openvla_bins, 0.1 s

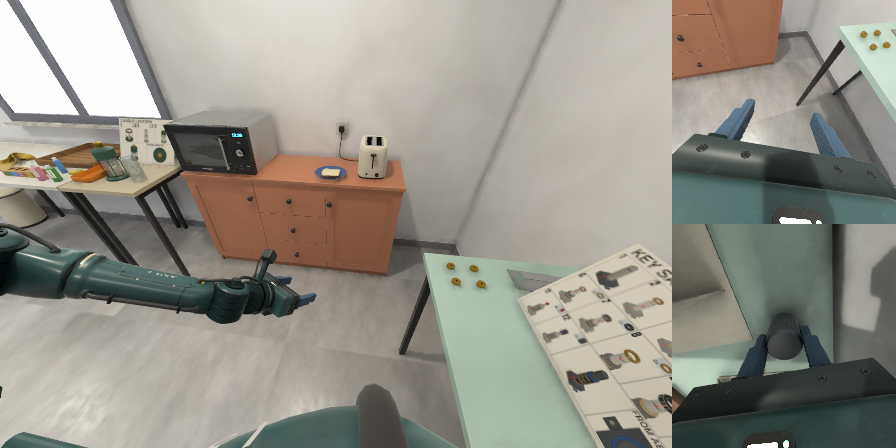R 754 470 332, 0 81 59, 99 8 -11, 45. L -97 169 586, 47 15 87, 79 36 -49, 78. Base. Camera 1404, 0 -80 -60

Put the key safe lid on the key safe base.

128 128 128 128 128 128 82 128 128 128 128 128 128 182 128 128 128
